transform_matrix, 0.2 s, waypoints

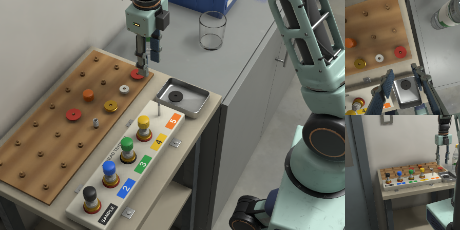R 491 -169 85, -1 0 -100, -14 -99 0, 48. Camera 115 690 961, 22 -62 -76, -94 -35 1
matrix: 0.991 -0.137 -0.006 0.491 -0.137 -0.991 -0.004 -0.169 -0.006 0.005 -1.000 0.085; gripper: 0.048

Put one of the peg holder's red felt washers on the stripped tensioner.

matrix: 0.989 -0.146 0.007 0.523 -0.146 -0.989 -0.009 -0.178 0.008 0.008 -1.000 0.070
